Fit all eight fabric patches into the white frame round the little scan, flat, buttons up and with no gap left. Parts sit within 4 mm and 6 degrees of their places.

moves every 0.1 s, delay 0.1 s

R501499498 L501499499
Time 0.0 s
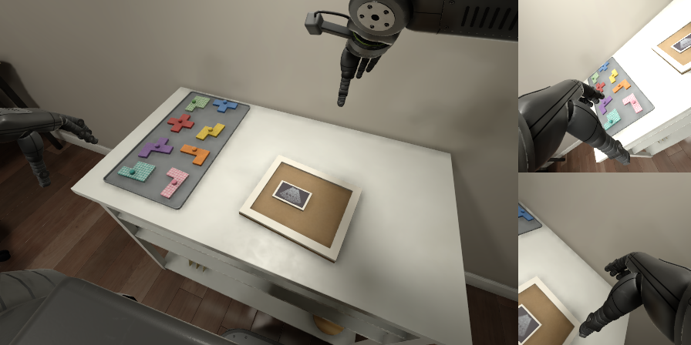C552 R543564354500600500532500595081t513490603i518589604m503590605r489590602l476588586e588512277 L424576319500600500468500405080t513510603i518411604m503410605r489410602l476412586e380566241 E519551

B501504502
B502513507
L499500499 B504526515
R496500501 B505538522
B506547528
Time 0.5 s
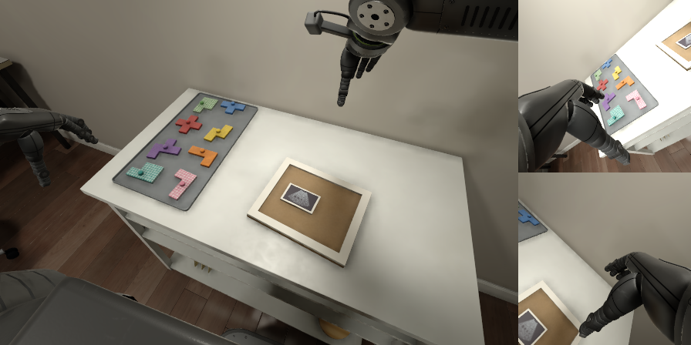C551 R543564355499600500532500595081t513490603i518589604m503590605r489590602l476588586e586513278 L423575319500600500468500405080t513510603i518411604m503410605r489410602l476412586e378566242 E519551

B507554531
B507557533
B507556532
B506550529
B506543525
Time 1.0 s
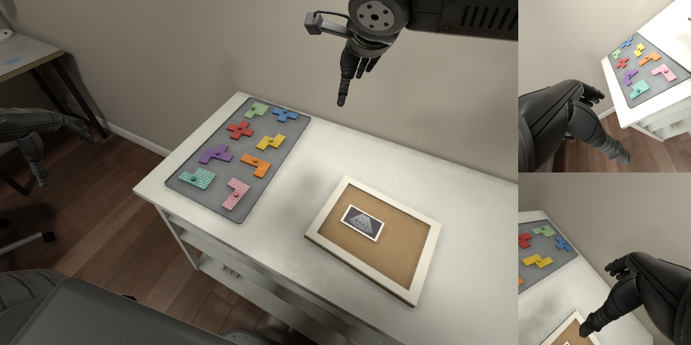C552 R543564354500600500532500595081t513490603i518589604m503590605r489590602l476588586e589512276 L424576319501600500468500405080t513510603i518411604m503410605r489410602l476412586e381566240 E519551

B504532519
B503520511
B502509505
B504510506
B507520513
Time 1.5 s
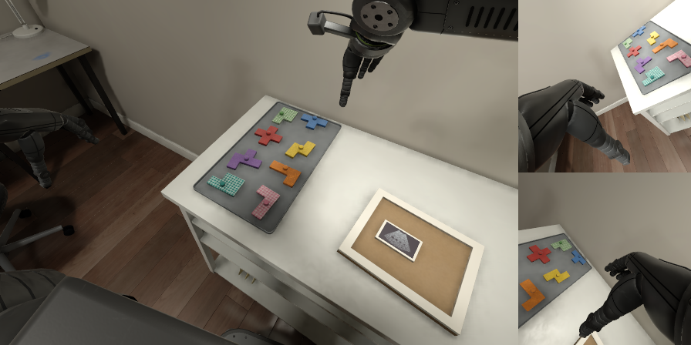C552 R544564354500600500532500595081t513490603i518589604m503590605r489590602l476588586e590512276 L425576319500600500468500405080t513510603i518411604m503410605r489410602l476412586e381565241 E519551

B512534520
B516545527
B518553531
B519556533
B519555532
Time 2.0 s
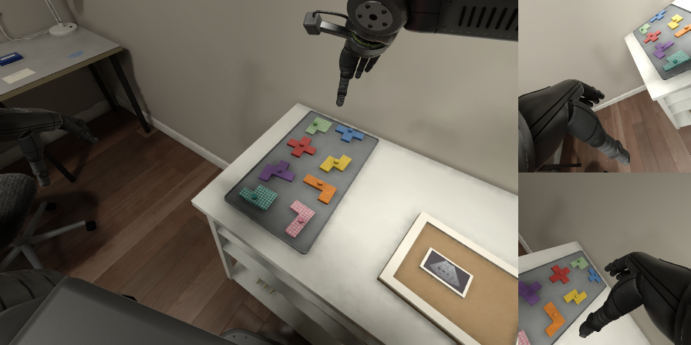C552 R543564355500600499532501595081t513490603i518589604m503590605r489590602l476588586e591513273 L424576319501600500468500405080t513510603i518411604m503410605r489410602l476412586e383565240 E519551

B517550530
B514543526
B511532520
B507520512
B504509506
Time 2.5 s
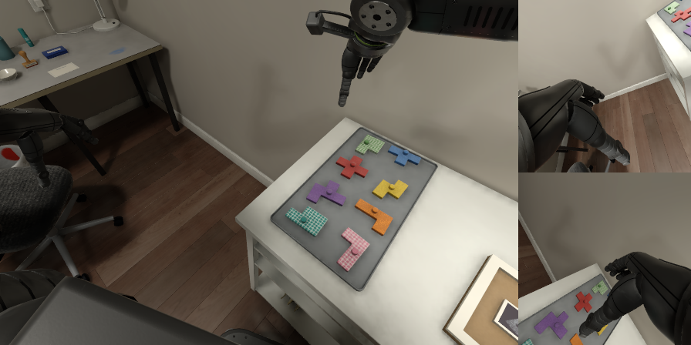C552 R544564354501600500532500595081t513490603i518589604m503590605r489590602l476588586e590512275 L424576319501600500468500405080t513510603i518411604m503410605r489410602l476412586e382565240 E519551

B506510507
B513521514
B520535523
B526545530
B530552534
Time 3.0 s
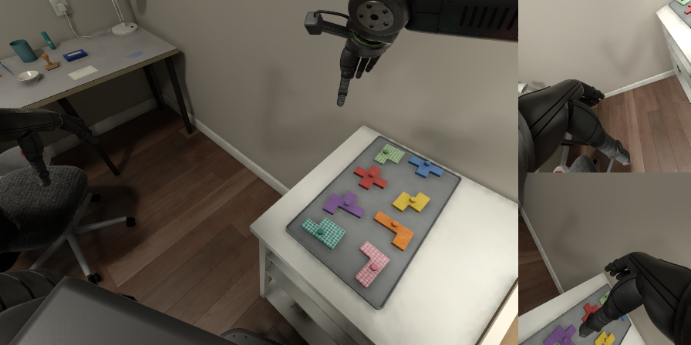C551 R542564355500600500532500595081t513490603i518589604m503590605r489590602l476588586e586513278 L423576320500600500468500405080t513510603i518411604m503410605r489410602l476412586e379566242 E519551

B531555536
B530553535
B526546531
B521537525
B515525517
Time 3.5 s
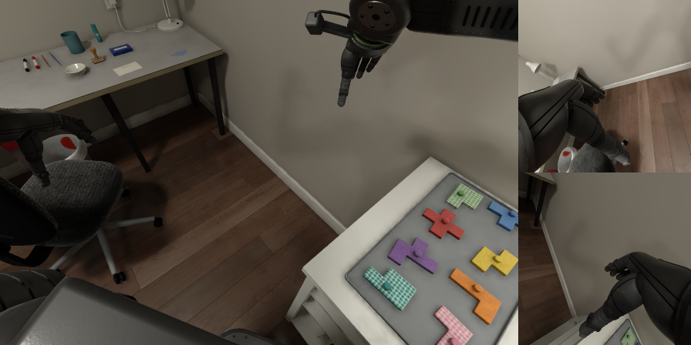C552 R543564354500600499532500595081t513490603i518589604m503590605r489590602l476588586e589512275 L424576318501600500468500405080t513510603i518411604m503410605r489410602l476412586e381566239 E519551

B507512508
hold
hold
hold
hold
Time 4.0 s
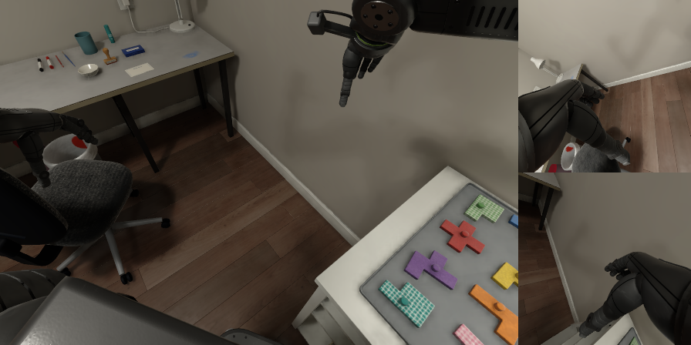C551 R543564354500600500532500595081t513490603i518589604m503590605r489590602l476588586e588512277 L424575319500600500468500405080t513510603i518411604m503410605r489410602l476412586e379566241 E519551

hold
hold
hold
hold
R501501498 L501501498
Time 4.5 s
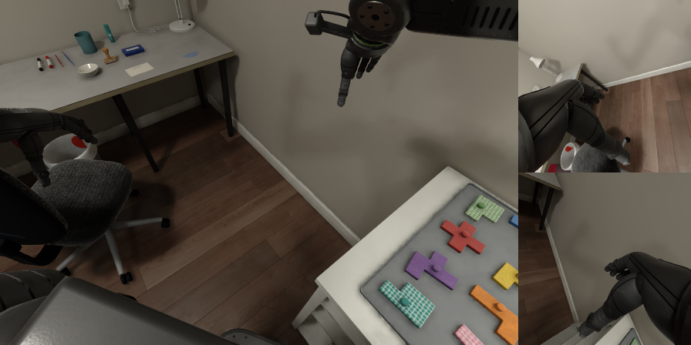C552 R543564354500600500532500595081t513490603i518589604m503590605r489590602l476588586e588512277 L424576319500600500468500405080t513510603i518411604m503410605r489410602l476412586e380566241 E519551

R500508499e499509501 L500508499e500508501
R499516499e499517501 L500516500e500516501
R500522499e499524500 L500522499e500523502
R501522499e499524500 L501521499e500523502
R501516498e499518500 L501516498e500517501
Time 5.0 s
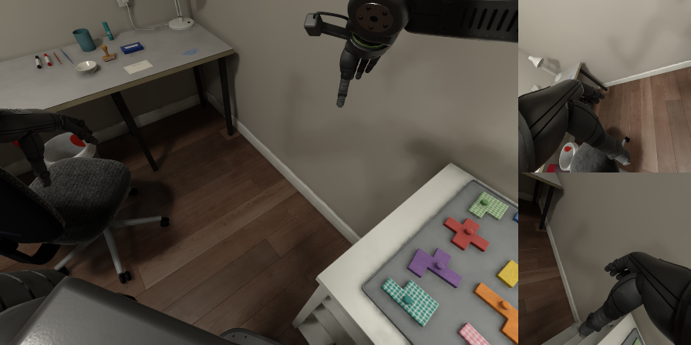C552 R543564354500600500532500595081t513490603i518589604m503590605r489590602l476588586e588512277 L424576319500600500468500405080t513510603i518411604m503410605r489410602l476412586e380565241 E519551

R501508498
hold
hold
hold
R501500499 E492499
E472498
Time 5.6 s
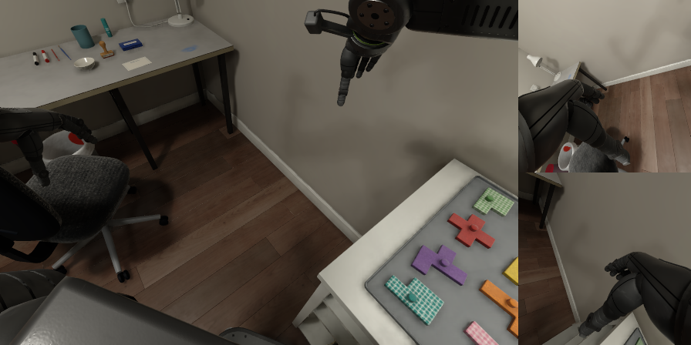C552 R543564354500600500532500595081t513490603i518589604m503590605r489590602l476588586e588512277 L424576319500600500468500405080t513510603i518411604m503410605r489410602l476412586e380565241 E519551

E442496
E409494
E379492
E356491
L501499499 E342490
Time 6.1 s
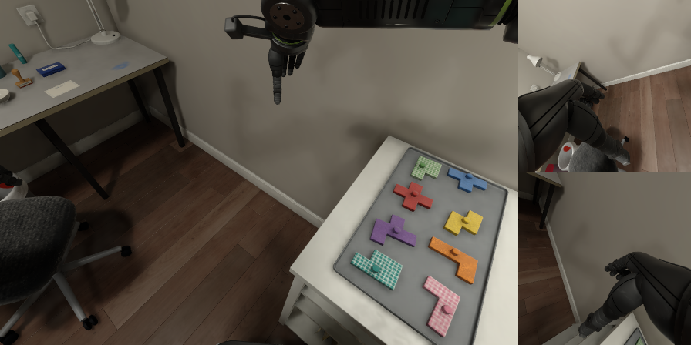C550 R504564361500600500501500600081t513490603i518589604m503590605r489590602l476588586e570513300 L401576291500600500498500400080t513510603i518411604m503410605r489410602l476412586e383566202 E501550

E339490
E346490
E362491
E388493
E421495
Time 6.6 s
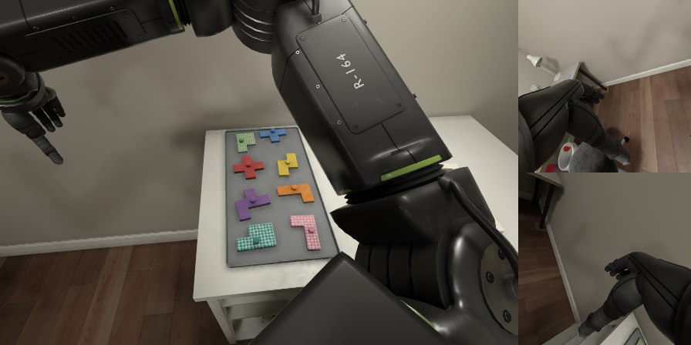C547 R405565315500600500425500566081t513490603i518589604m503590605r489590602l476588586e494514327 L392577191500600500575500434080t513510603i518411604m503410605r489410602l476412586e447567121 E451547

hold
hold
hold
hold
hold
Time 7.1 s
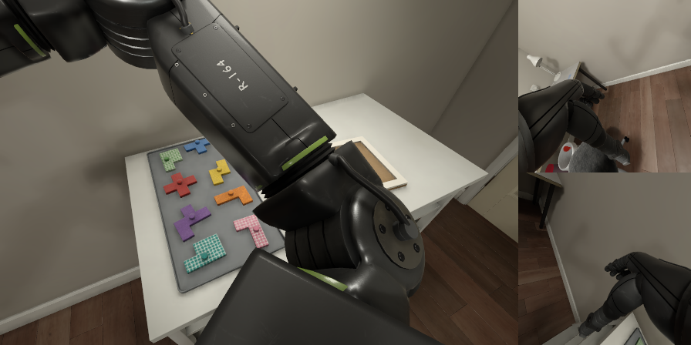C546 R389566293500600500413500549081t513490603i518589604m503590605r489590602l476588586e474514323 L402577169500600500587500451080t513510603i518411604m503410605r489410602l476412586e472567112 E439546

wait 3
Rr500496501
Ri501500500m501500500r500476499l501487505
Ri502500500r501450481l504461502
Rm502500500r502452459l506448481
Rr502473457l504462461
